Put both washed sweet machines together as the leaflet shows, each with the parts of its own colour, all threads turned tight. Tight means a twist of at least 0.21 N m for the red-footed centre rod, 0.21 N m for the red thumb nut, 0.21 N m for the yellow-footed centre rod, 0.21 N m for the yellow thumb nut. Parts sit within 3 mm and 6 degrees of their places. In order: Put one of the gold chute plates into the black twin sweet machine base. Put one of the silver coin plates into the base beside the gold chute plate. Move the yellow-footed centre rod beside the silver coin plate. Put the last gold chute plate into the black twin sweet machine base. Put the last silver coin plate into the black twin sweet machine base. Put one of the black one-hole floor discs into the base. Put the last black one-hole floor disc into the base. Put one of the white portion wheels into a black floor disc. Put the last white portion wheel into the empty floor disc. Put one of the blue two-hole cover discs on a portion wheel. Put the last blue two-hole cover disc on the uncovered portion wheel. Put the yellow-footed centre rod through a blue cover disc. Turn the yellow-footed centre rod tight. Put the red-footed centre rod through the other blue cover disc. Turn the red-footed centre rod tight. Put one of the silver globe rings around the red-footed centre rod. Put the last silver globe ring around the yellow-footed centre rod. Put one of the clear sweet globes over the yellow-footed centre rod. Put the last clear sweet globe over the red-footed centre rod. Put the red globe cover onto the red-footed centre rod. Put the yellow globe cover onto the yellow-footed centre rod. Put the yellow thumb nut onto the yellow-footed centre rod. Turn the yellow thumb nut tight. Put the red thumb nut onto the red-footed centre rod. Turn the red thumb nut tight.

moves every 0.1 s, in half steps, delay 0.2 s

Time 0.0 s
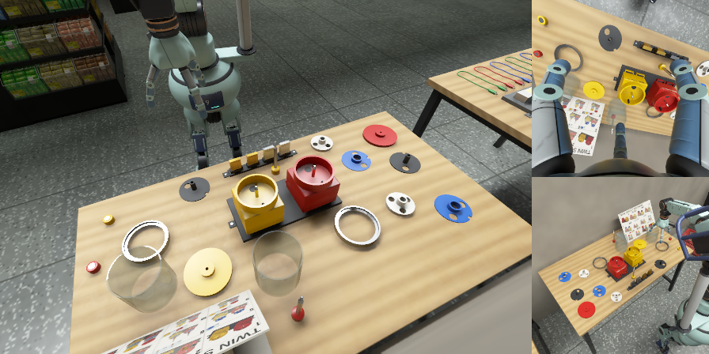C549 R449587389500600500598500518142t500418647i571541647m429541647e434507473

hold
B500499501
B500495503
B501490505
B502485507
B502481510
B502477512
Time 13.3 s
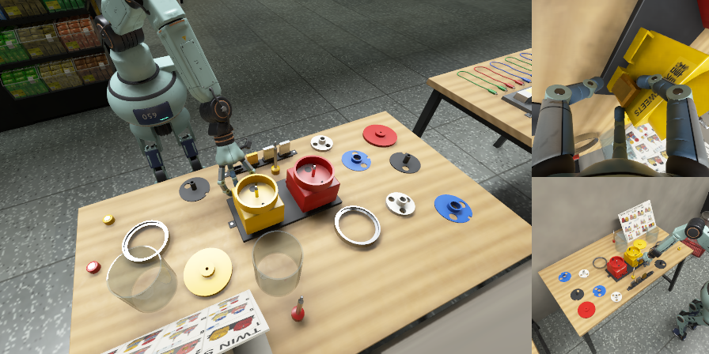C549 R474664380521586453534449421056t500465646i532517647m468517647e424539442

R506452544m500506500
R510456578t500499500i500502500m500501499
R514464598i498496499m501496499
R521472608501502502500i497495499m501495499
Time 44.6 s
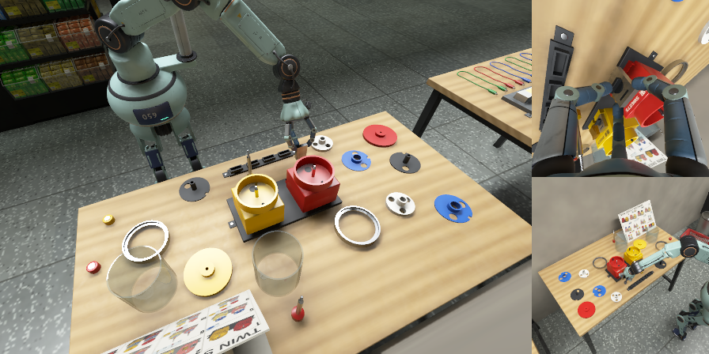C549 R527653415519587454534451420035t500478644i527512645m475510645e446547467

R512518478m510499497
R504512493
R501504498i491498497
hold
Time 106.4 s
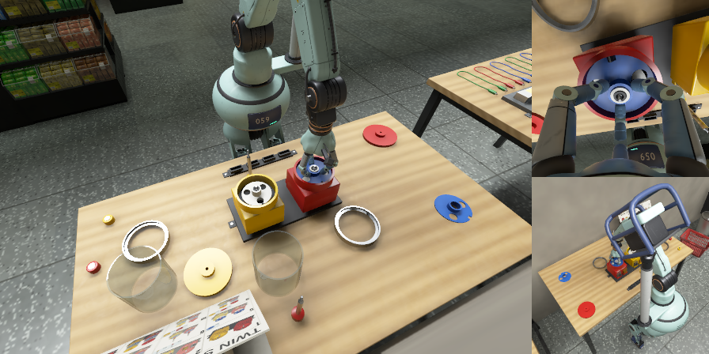C549 R533646382501600498406501535039t500472646i524513646m476513646e511515432

Rt500498500i502502500m498502500
hold
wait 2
R500490500t500499500
R500480500
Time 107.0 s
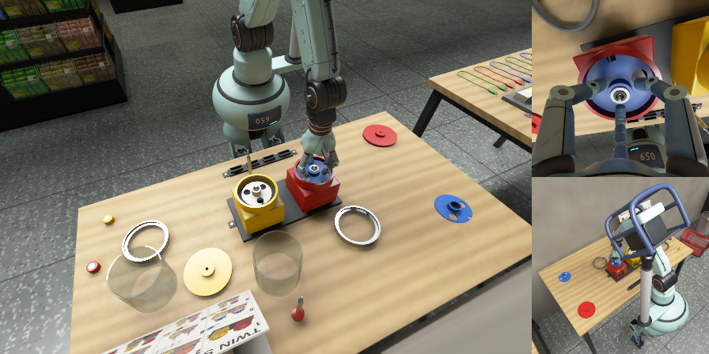C549 R533646382501600498406501535046t500469646i527515646m473516646e511515432

R502468499
R508460498500498500500
R530456496502492499500
R555458490502486499500t500498500i502501500m498501500
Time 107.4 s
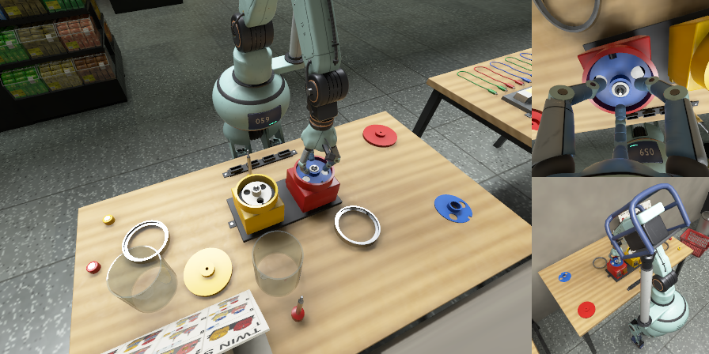C549 R533640382501600498406501535047t500468646i527516646m473516646e510512434

R579472486501480502500
R593488482501476502500
R587504483502478499500
R569514486502482499500
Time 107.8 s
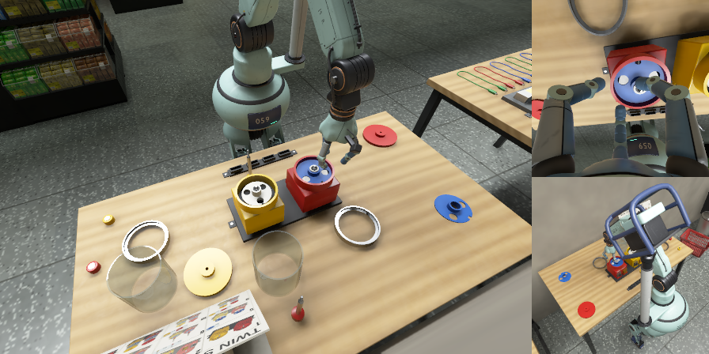C549 R546633380500600499403500523050t500467646i529516646m472517646e513512437

R540520493
R518520497499496498500
R504512499
R500504500
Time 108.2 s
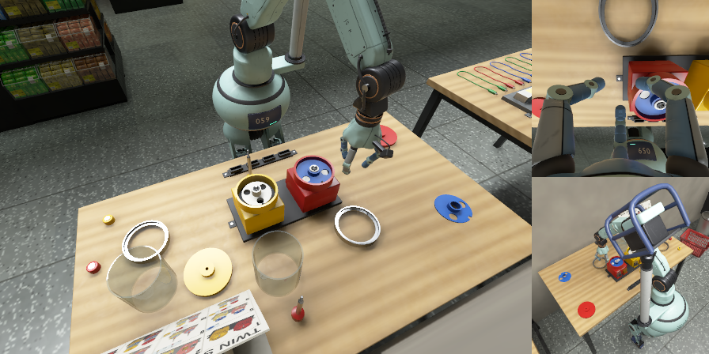C549 R559636377500600500401500513051t500466646i529517646m471517646e521518433

hold
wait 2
B501503500
B504509500
B507515500
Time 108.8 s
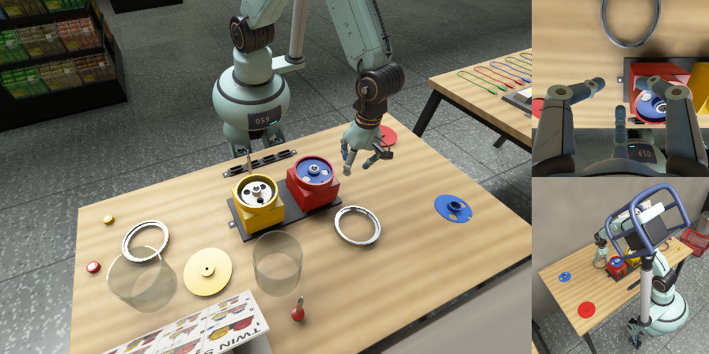C549 R559637377500600500401500512051t500466646i529517646m471517646e521519432

B509521500
B511526500
B512530500
B513533500
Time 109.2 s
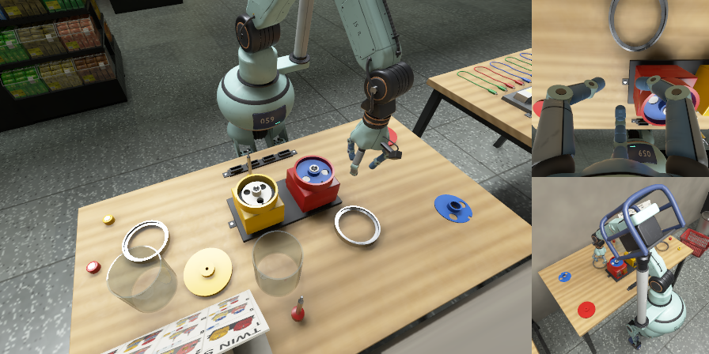C549 R566637377501600500401501512051t500466646i529517646m471517646e528519432

B514534500
B515534499
B514533499
B513531500
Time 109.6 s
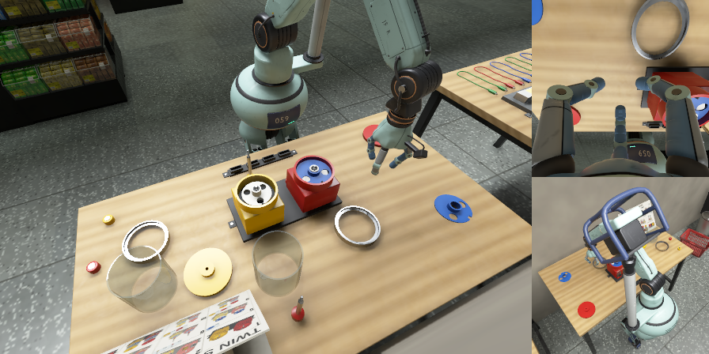C549 R581637378500600499401501512051t500466646i529517646m471517646e543519433

B512528500
B510524500
B508519500
B506513500
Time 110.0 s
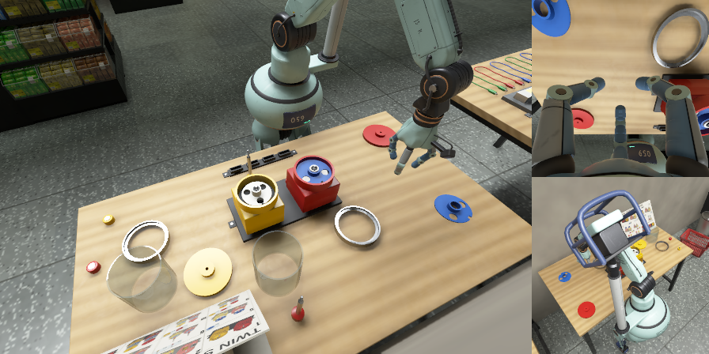C549 R594637377500600500401500512051t500466646i529517646m471517646e558519433

B503507500
hold
hold
hold
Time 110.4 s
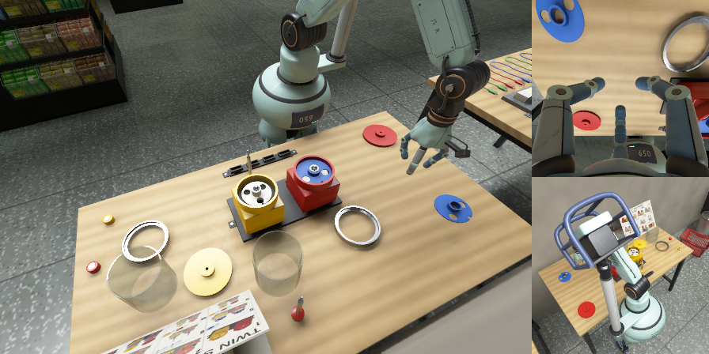C549 R603637377500600500401500512051t500466646i529517646m471517646e565519433

hold
hold
R504490499
R510482497
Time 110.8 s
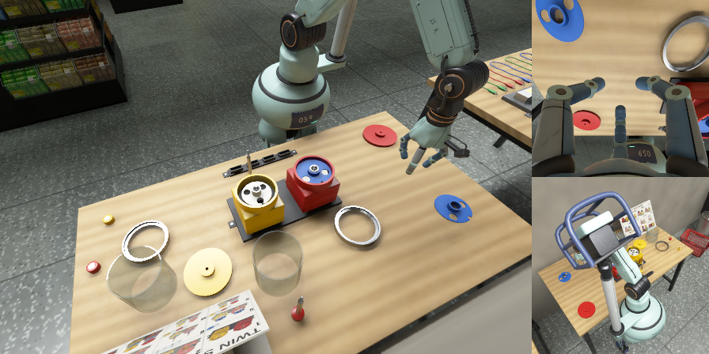C549 R603637377500600500401500512051t500466646i529517646m471517646e564519433

R536488494
R561502489
R584522480
R597538476
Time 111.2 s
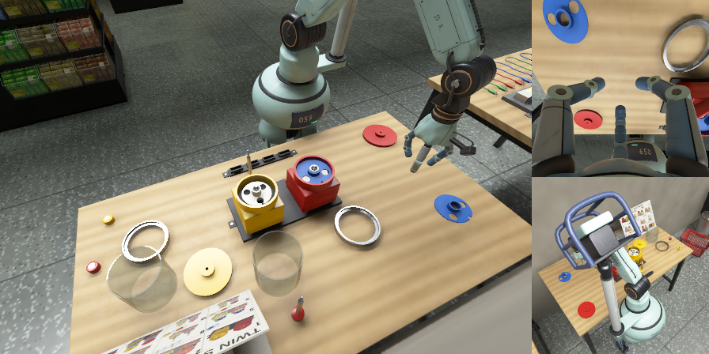C549 R604634377501600499401501512051t500466646i529517646m471517646e566519433

R601548475
R599556474
R592566473
R583574476
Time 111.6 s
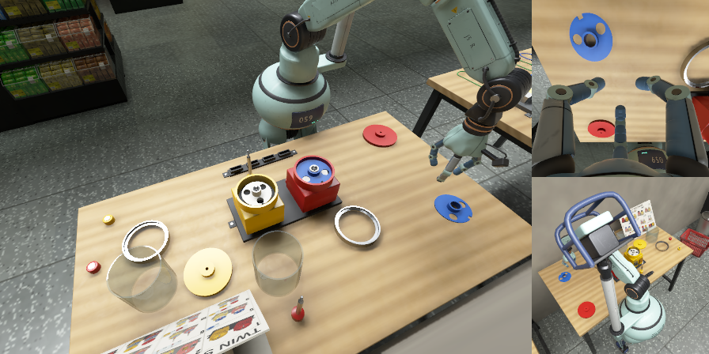C549 R626641372500600500401500512051t500466646i529517646m471517646e578533428

R561574480
R538568487
R517550493
R505532496
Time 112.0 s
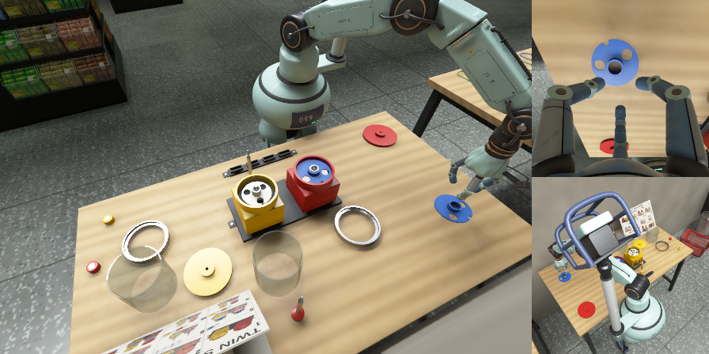C549 R644657367500600500401500512051t500466646i529517646m471517646e589555423

R501514498
R499506498
R500502500500498500500
hold
